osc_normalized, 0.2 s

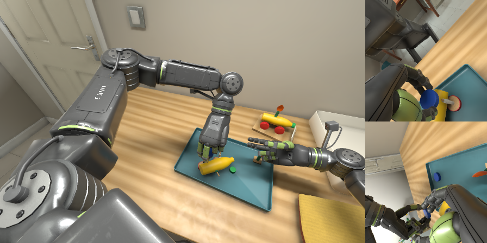R 465 43 969, -61 72 34, 33 62 -71, 50, tips 15 14 124, 24 79 125, 6 79 126, -10 40 66, -22 39 59. L 380 167 918, 3 -8 -100, 99 16 2, 29, tips 15 -26 124, 25 -70 125, 5 -71 125, -11 -43 56, -22 -42 51. Base. Camera 89 50 1346, 57 44 -70, 61 -79 0

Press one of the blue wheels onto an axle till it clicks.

[0.002, -0.003, -0.001, 0.000, 0.000, 0.000, -0.04, 0.000, 0.000, 0.000, 0.000, 0.000, 0.000, 0.000, 0.000, 0.000, 0.000, 0.000, 0.000, 0.000, 0.000, 0.000, -0.015, 0.027, -0.087, 0.100, 0.054, 0.013, 0.70, 0.000, 0.000, 0.000, 0.000, 0.000, 0.000, 0.000, 0.000, 0.000, 0.000, 0.000, 0.000, 0.000, 0.000, 0.000, 0.000, 0.000, 0.000]
